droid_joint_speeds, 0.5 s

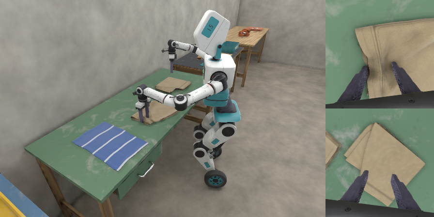R joints 95 63 -74 104 -83 109 38, 429 -331 978, 1 0 -100, 9 -100 1, 60. L joints 73 36 -67 67 -105 94 3, 580 275 815, 1 -6 -100, -41 -91 5, 63. Torso joints 291. Base. Camera 254 1509 1681, 12 -84 -52, -99 -13 -2

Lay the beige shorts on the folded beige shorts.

[0.00, 0.00, 0.00, 0.00, 0.00, 0.00, 0.00, 0.53, 0.00, 0.00, 0.00, 0.02, 0.00, 0.00, 0.02, 0.56, 0.000, 0.000, 0.000, 0.000]
